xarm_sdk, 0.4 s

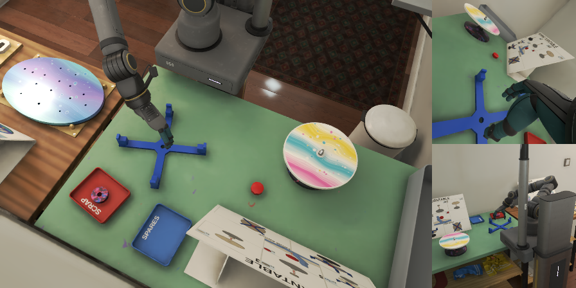R 413 58 85, -1 1 -100, 44 90 0, 64, tips 13 1 105, 18 78 105, 4 78 105. Base. Camera 759 361 851, -44 -18 -88, -42 91 3
arm.set_servo_cartesian([413.0, 58.3, 84.6, 179.8, -0.9, 154.1])
arm.set_gripper_position(680)
arm.move_thumb(12.9, 0.8, 104.6)
arm.move_index(17.6, 77.8, 105.4)
arm.move_middle(3.5, 77.9, 105.2)
base.move(0.0, 0.0, 0.0)

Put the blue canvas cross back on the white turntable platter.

arm.set_servo_cartesian([413.9, 57.2, 80.0, 180.2, -0.1, 154.7])
arm.set_gripper_position(679)
arm.move_thumb(13.1, 1.0, 104.4)
arm.move_index(17.6, 77.7, 105.5)
arm.move_middle(3.5, 77.8, 105.2)
base.move(0.0, -0.1, 0.0)
